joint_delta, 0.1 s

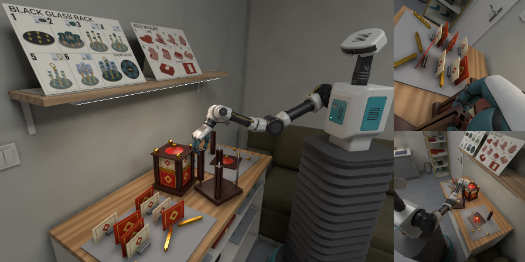R joints 57 -3 55 15 -77 -27, 695 -153 241, 4 0 -100, 87 49 3, 22, tips 16 31 123, 23 67 125, 7 67 124, -10 43 56, -22 41 51. Torso joints 443. Base. Camera 894 888 724, -16 -93 -33, -99 17 0

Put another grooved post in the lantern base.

R488500473502532490485t503527489i498484495m499487495r500500500l500500500 B500500500
